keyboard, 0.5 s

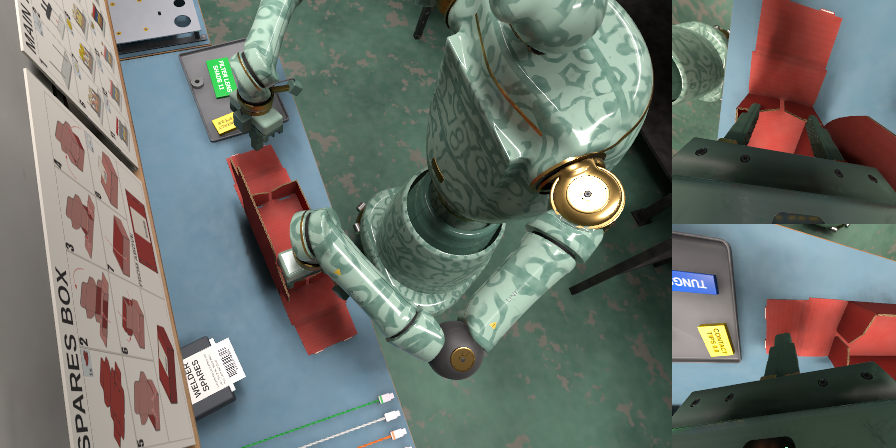R -66 928 571, 0 99 -12, 68 -8 -73, 0. L 48 921 280, -1 100 -1, -91 -1 -42, 65. Base. Camera 993, 10 92 39, 99 -11 0

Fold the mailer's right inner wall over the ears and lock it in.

R> a23 f36 w26 i6 e16 l1
